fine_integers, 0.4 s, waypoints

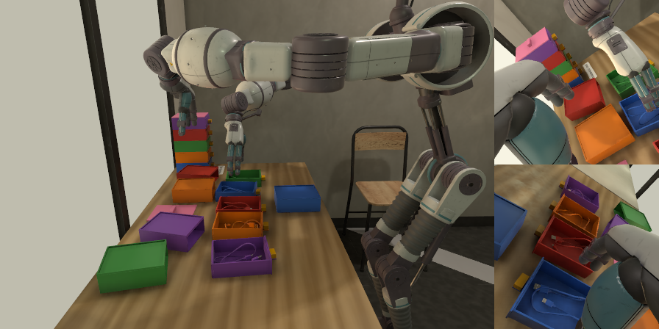R 665 -14 120, -1 -1 -100, 10 99 -1, 119, tips 22 -20 148, 30 135 151, 6 136 151. L 818 139 306, 0 0 -100, 2 100 0, 119, tips 21 19 149, 30 -135 151, 6 -136 151. Base. Camera 589 1196 509, 3 -95 -31, -100 -3 -3
66494,-1357,12019,-1588,-31248,132,11900,2167,-1956,14848,3007,13534,15069,573,13597,15129,81849,13879,30609,-250,-31385,18,11900,2128,1900,14909,2955,-13543,15090,572,-13572,15139,0,0,0

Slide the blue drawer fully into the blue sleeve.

64392,2008,7374,-1434,-31248,150,11900,2148,-1177,15262,3004,12719,15489,577,12732,15457,81876,13929,30516,-250,-31380,23,11900,2116,1916,14905,2953,-13535,15094,572,-13496,15116,6,0,0
